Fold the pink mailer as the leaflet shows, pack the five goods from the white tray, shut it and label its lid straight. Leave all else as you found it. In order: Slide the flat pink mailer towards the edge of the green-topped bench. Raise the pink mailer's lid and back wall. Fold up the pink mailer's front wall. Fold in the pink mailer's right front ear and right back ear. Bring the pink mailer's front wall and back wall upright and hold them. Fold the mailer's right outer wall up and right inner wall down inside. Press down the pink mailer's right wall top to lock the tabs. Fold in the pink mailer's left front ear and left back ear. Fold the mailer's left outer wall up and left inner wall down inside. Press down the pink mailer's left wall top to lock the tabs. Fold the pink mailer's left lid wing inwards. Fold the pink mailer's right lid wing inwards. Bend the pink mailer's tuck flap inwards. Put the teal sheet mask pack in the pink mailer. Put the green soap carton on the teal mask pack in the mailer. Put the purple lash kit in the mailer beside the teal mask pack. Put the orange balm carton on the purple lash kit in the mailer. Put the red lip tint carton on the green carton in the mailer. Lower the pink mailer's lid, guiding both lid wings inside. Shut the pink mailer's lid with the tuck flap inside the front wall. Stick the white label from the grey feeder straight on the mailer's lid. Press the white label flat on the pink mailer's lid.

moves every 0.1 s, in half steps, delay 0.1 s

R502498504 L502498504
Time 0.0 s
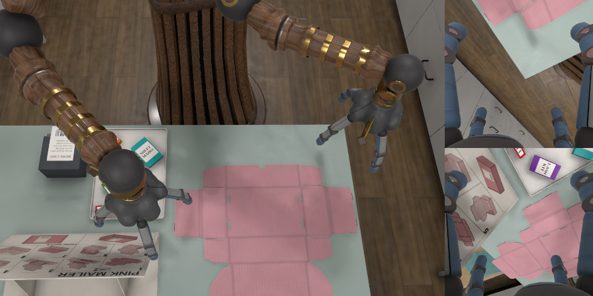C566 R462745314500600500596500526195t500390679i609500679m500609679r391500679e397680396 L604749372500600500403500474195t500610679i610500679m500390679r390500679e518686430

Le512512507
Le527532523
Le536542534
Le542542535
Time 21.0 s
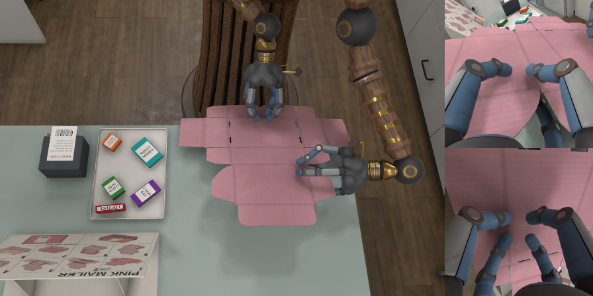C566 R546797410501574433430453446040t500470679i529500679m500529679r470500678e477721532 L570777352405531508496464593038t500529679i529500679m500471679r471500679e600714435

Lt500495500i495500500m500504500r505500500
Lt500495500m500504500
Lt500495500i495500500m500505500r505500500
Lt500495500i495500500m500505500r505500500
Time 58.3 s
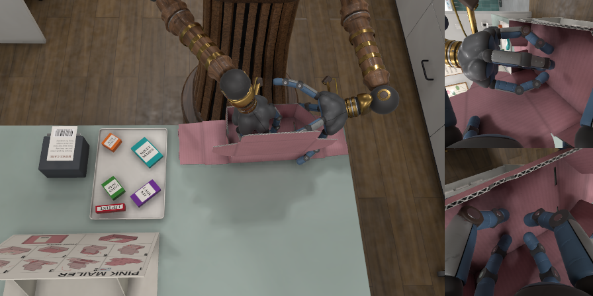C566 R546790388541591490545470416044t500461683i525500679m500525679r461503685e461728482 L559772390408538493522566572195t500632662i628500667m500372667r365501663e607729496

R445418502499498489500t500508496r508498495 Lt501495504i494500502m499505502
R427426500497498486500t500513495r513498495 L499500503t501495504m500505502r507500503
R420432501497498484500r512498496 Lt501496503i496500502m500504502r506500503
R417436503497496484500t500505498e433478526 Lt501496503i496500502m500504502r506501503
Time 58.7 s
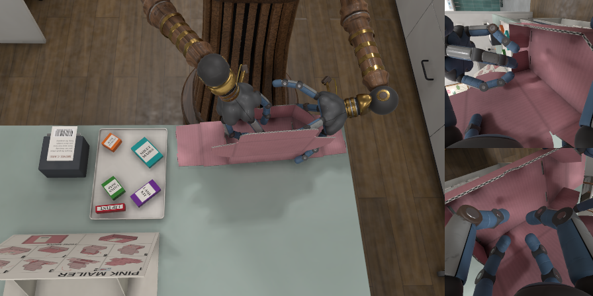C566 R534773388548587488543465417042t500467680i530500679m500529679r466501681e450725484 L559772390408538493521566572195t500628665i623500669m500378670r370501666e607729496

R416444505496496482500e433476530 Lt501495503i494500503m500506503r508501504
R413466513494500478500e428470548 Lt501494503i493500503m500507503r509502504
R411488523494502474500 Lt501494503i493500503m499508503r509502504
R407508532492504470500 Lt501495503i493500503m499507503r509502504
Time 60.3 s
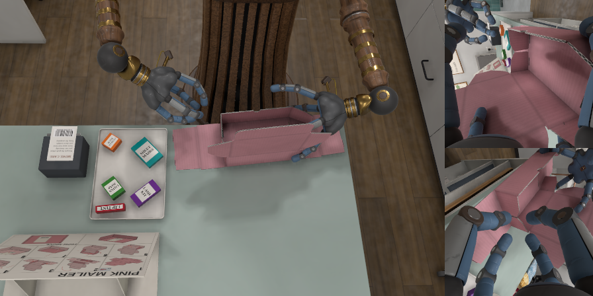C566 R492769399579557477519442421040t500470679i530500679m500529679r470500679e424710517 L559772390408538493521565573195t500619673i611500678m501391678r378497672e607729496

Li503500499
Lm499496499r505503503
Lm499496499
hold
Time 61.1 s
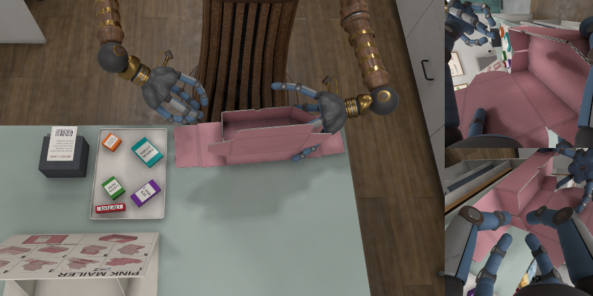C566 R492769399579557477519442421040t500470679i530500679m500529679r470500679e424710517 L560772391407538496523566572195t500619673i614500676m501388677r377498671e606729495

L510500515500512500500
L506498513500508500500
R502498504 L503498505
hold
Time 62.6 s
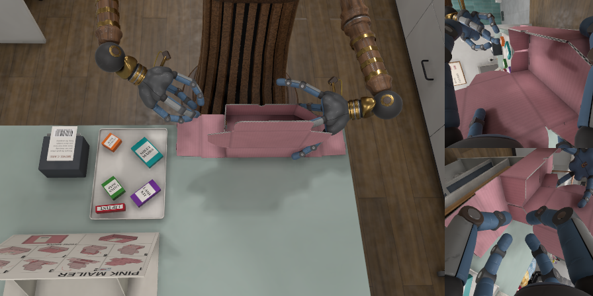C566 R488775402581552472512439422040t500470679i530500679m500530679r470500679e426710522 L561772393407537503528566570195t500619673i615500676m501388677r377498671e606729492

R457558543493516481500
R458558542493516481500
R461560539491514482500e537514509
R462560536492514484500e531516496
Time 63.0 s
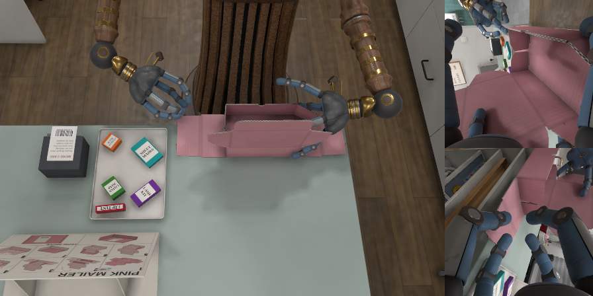C566 R478787411583537458492434425040t500470679i530500679m500530679r470500679e436712530 L561772393407538503528566570195t500619673i615500676m501388677r377498671e606729492

R475560526496512487500
R488558512497510493500
R498558501498508496500
R505558496498506496500
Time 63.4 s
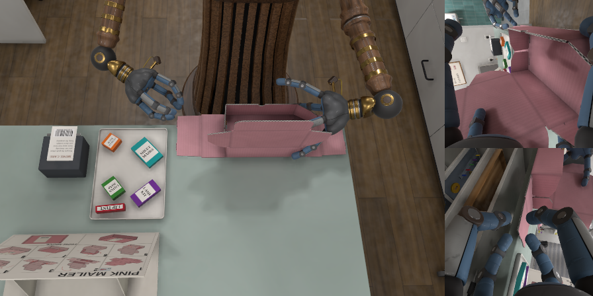C566 R472800415582526449478432430040t500470679i530500679m500530679r470500679e444716527 L561772393407538503529566570195t500619673i615500676m501388677r377498671e606729492

R518544491
R530522488e510508484
R531494490e500496509
R525468497502500504500e493488532
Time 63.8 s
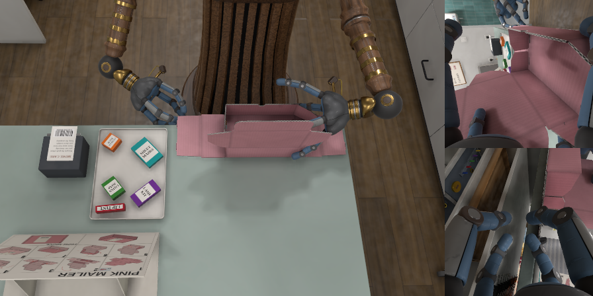C566 R475809413581524446475431432040t500470679i530500679m500530679r470500679e448720520 L561772393407537503529566570195t500619673i615500676m501388677r377498672e606729492

R519442498506498508500e477474553
R518422496510492515500e457464554
R517422494509482518500e442466528
R517434489508472516500e435474494
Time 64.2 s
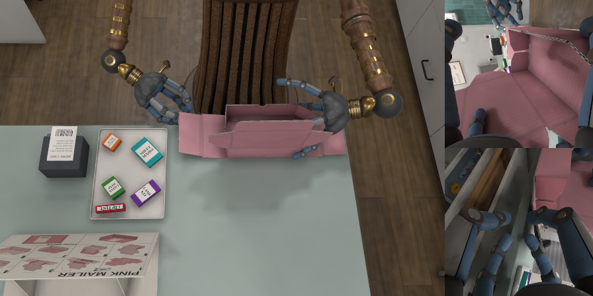C566 R480798412580531449481433428039t500470679i530500679m499529679r470500679e443715530 L562772393407538502528566570195t500619673i615500676m500388677r376498671e606729492

R516450488506468513500e439486465
R514460489503466512500t500498500i503500500m502505501r498500500
R514466487503464510500
R515466486502464508500t500498500i502500500m502506501
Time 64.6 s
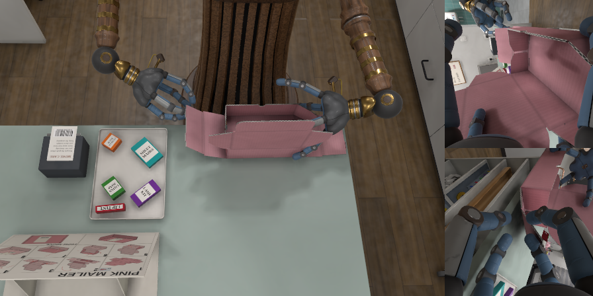C566 R483787411585543470505436423039t500470679i530500679m499529679r470500679e430711525 L561773393407538502528565570195t500620673i615500676m500387677r375498670e606729492

R519470484502464508500
R523472482500464509500t500498500i502500500m501505500r497500500e463498420
R524474477500466509500t500497500i503500500m500505500
R527474469500472509500m500505500
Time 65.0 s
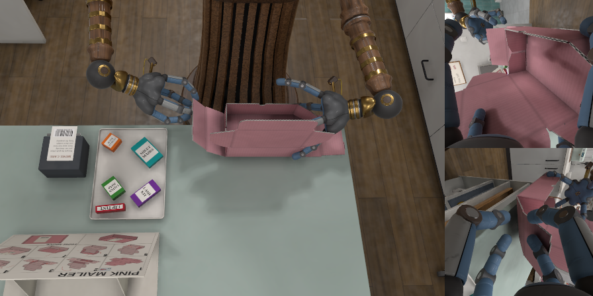C566 R486781408587549495530438428046t500468679i532500679m501533679r468500679e422711509 L561772393407538502528565570195t500619673i615500676m500387677r375498671e606729492

R535474452501482511500t500496500i504500500m500507500r496500500
R545474441497494512500t500498500
R556478446486506513500t500495500i506500500m499509500r494500500
R565480460477514513500t500497500i503500500m499506501r497500500e519510511
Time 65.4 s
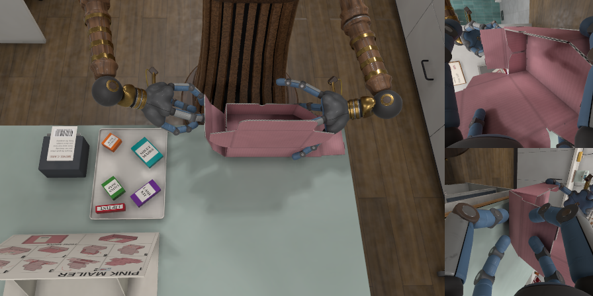C566 R493776398583555507545441433055t500463679i536500679m501539678r464500679e420711493 L561773393407538502528565570195t500619673i615500676m500387677r375498671e606729492

R573484480482514518500t500494500i505500500m499509501r494500500e513508514 L502498504
R579494497493508521500m500507501e512508497
R568514503498504523500i503500500
R547528501498504523500
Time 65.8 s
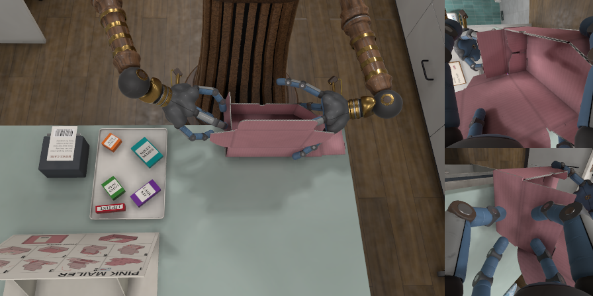C566 R508774392575566495549440436068t500458679i541500679m499546679r458500679e423713493 L561772394407538502528565570195t500619673i615500676m500387677r375498671e606729492

R528520502498502514500i504502501m500497500
R510508502i504503501m500495500
hold
Ri504503502m500497500
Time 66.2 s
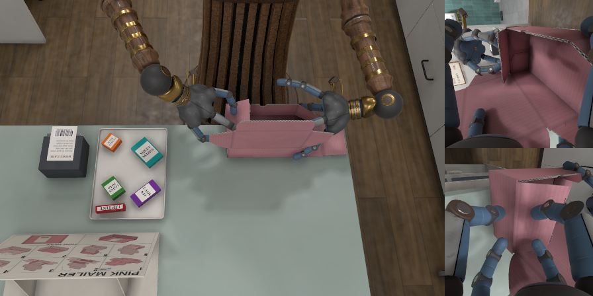C566 R514778392567574494554446436068t500457679i541499678m500545679r457500679e425715491 L562773393408538502529566570195t500620673i615500676m501387677r375499671e606729492

Ri504503502
Lr507502503
Ri504502502 Lt500499501m500499500r503501502
Lt500501500m500499500r499500500
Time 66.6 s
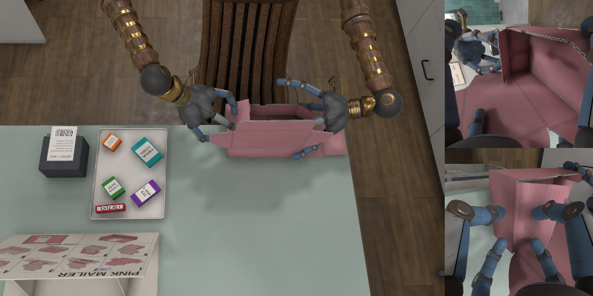C566 R514778392567574494554445436067t500457679i542500678m500543679r457500679e425715491 L562773393408538502529566570195t500620673i615500676m501387677r375499671e606729492

Lt500501499i501500499m500499499r499500499
Ri504501502 Lt500501498i502500498m500498498r499500499
Lt500502498i504500498m500496498r499500499
Lt500504497i505500497m500494497r498500498
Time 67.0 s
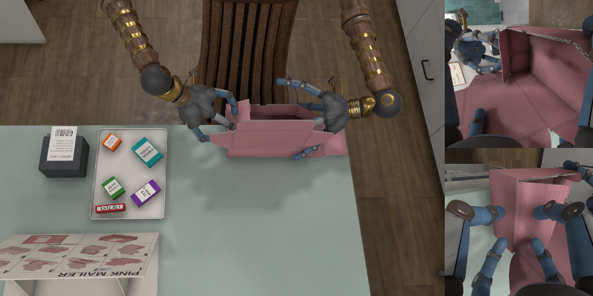C566 R514778392567574494554445436066t500457679i543501679m500543679r457500679e425715491 L561773393407538503529566570195t500622671i616500676m501387677r372499668e606729492

Lt500508494i511500492m499485490r496501496
Ri502499501 Lt500506495m499484489r498501497
Lt500504496i506500495m499487490r500502498
Ri501498500 Lm499494495
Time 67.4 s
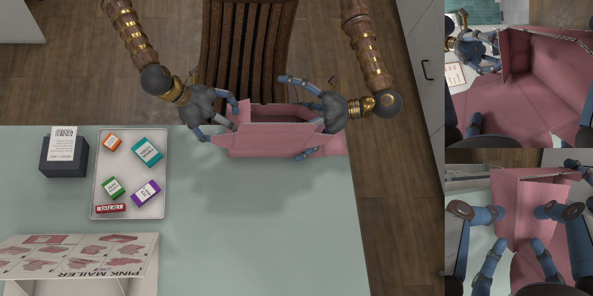C566 R514778392567574494554445436066t500457679i544502680m500543679r457500679e425715491 L561772393407538503529566570195t500630665i626500668m501373668r368499664e606729492

Lt500499501r500502499
Ri500497500 Lt500494504i495500502m499505503r503501502
R508516503500502504500i500497500 Lt500489507i488500506m500512507r510500506
R518534500499504512500i499497500 Lt500485508i480500509m500521510r519500509
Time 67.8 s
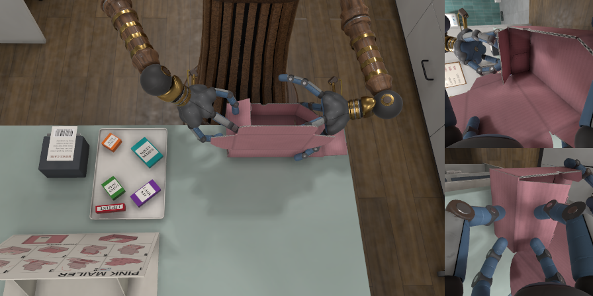C566 R514778392567574494554445436066t500457679i545502679m500543679r457500679e425715491 L561772393407538503529566570195t500629666i626500668m500372666r371500666e606729492

R521542501500504522500 Lt500489505i483500507r519500509
R520540504500504531500t500501500i498498500m500499500r501500500 Lt500493503i491500504m500510504r512501506
R515530504498504537500t500503499i495499498m500496499r505500498e517508472 Lt500494504i498500502m499500502r508503505
R512518503499504538500t500506498i491499497m500492497r510501497 Lt500497503i504500500m498493499r504504503
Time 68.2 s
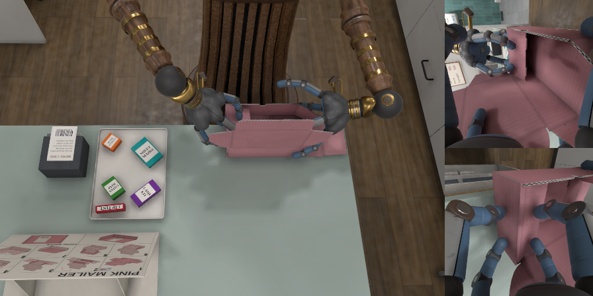C566 R518786391556582493559454434066t500457679i545501679m500543679r456499679e429717488 L562773393407538503529565570195t500619671i607500676m501392675r379497670e606729492

R511512504499504538500 Lt500498502i507500498m498491497r502504502
R511510504499504538500 Lt500499501i508500498m499491497r502504501
R511510504498502537500e554522478 Lt500499500i507500497m499493496r501503500
R508512503499502534500i495499499m500498500r505501499e569526491 Li505500498m500495498
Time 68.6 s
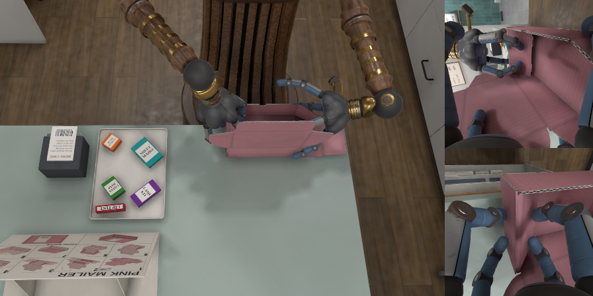C566 R519789392528596490569473432054t500462677i539501677m500536676r462499678e438721481 L562773393408538503529565570195t500621672i615500675m500384674r377499670e606729492

R506514504500504531500t500504499i494499498m500496499r507501498e578528500 Lt500499500i503500498r501502500
R506514504500504531500t500505499i493499498m500495499r507501498e580526504 Lt500499501i503500499m500497499r500501501
R504510505501502524500t500505498i493498498m500494498r508501497e561518502
R500508504500500513500t500506498i494499498m500494498r508500497e533510500 Lm500498499r501501501
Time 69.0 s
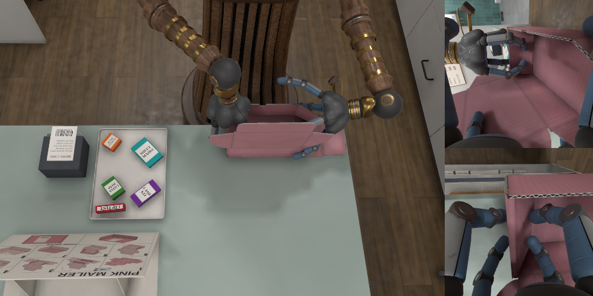C566 R519792392508599490571487431049t500464677i535501676m500533676r466499677e450725481 L561773393407538503529566570195t500622671i618500673m500381673r375499669e606729492

R497508504500500509500t500506498i494499498m500493498r510500497e517504498
R497506504499500507500t500506499i494499498m500494498r510500497
R497506504501500506500t500505499i493500498m499493498r509501497 Lm499498499
R497506504501500506500t500506498i492499498m499492497r510501496e520506504 Li500500499
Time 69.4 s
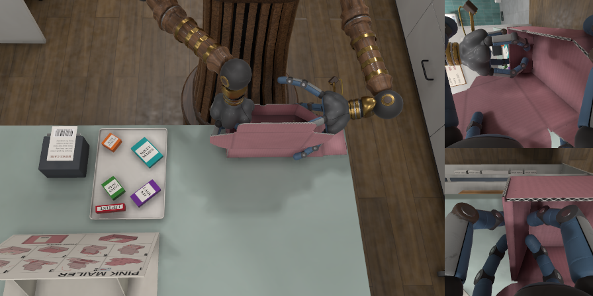C566 R519793392500599489572493431040t500469675i530501675m501528675r470499675e454726481 L562772393407538503529566570195t500623671i620500673m500381673r374499668e606729492

R495508504t500506497i490499496m499491496r511501495e518506509
R493508503500500500500t500507498i489498496m499490496r512501495e510504511
R490508503501500497500t500507497i488498495m499489495r513501494e504502509 Li501500500r502500501
R490508503t500508497m498488495r514501494e498500505
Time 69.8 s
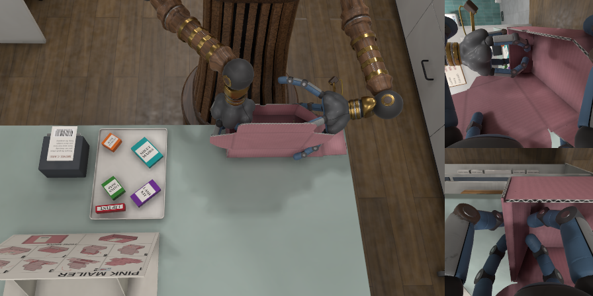C566 R518793392498599489572494431038t500470675i529503675m502528675r472499675e456727482 L562773393407538503529566570195t500623671i620500672m500380672r374499668e606729492

R490506503501500497500i487497494m498488494r514501493
R489506501t500508497i486497494m498487494r514501493 Lr502501501
R490506503500500496500t500508496i485497493m497486493r515502493
R490504503500500491500i484496492m497485492r515502492 Lm500499499
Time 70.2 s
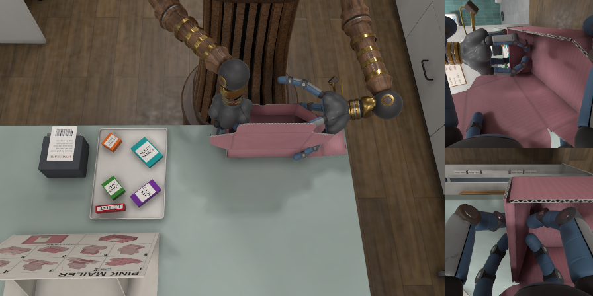C566 R518793392501599489572492431034t500472675i527504675m503526674r474498674e455726483 L561773393407537503529566570195t500623671i621500672m500380672r374499668e606729492

R490504503501500488500t500509496m497484492r516502492
R493502503501498488500t500509495i484496491m496484491r515502491
R495500503500498491500r515502492
R497500504t500508495i486497492m497487492r515502491
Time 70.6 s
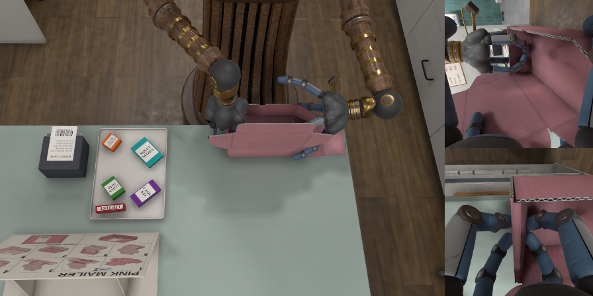C566 R517794392509599490571487431027t500476674i523503673m503522673r478498673e451725485 L561773393407537503529566570195t500623671i621500672m500380672r374499668e606729492

Rm497487493r515502492
Rt500507496m497486492r515503491
Rt500508496i486497492m497486492r516503491
Rt500508496m497486492r516504491
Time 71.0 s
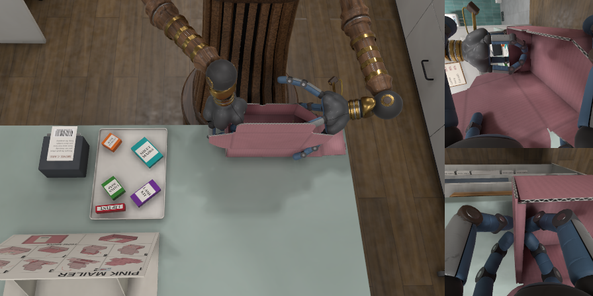C566 R517794392510599490571485431023t500477672i520503671m503520671r480497672e450725485 L561772393407537503529565570195t500623671i621500672m500380672r374499668e606729492

Rt500509495i486497491m498485491r516504490
Ri486498491r517504489
Rt500508495i485498491m498485490r517504489
R498500501t500508496m498485491r517504489
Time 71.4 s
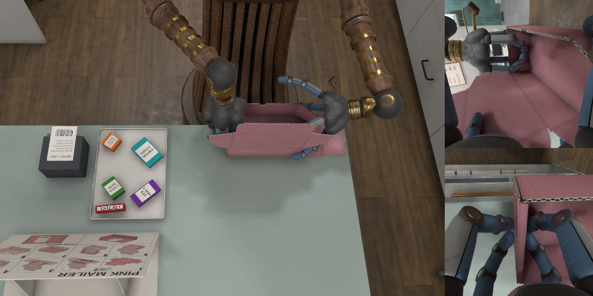C566 R516794392510599490571485431017t500480671i518502670m502517670r482497671e450725485 L561772393407538503529565570195t500623671i621500672m500379672r374499668e606729492

Rt500509496i485499492m498484491r518505489
Rt500510496i485498492m498484491r519505489
hold
Rt500510495m498483490
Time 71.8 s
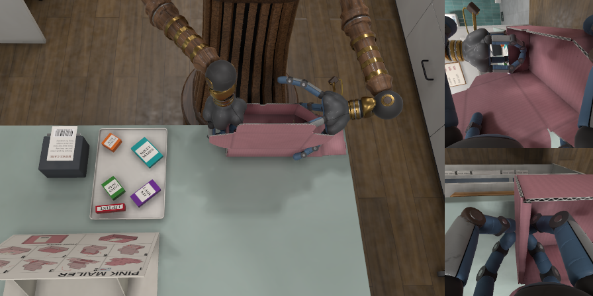C566 R516794392510599490571485431011t500483671i514502670m503514670r486496670e450725485 L561772393407538503529565570195t500623671i621500672m500379672r374499668e606729492

R501500502500500504500t500510494m497483489 L496500502t500499501r501501501
R503502505500502518500i484498490 L490500503t500499500r501500500
R503504507501504524500t500506496i490499494m498489493r512504492 L486498503t500500499i501500499r499500499
R503504507501504515500t500502499i498500499m500497499r503501499 Lt500500499m500499499
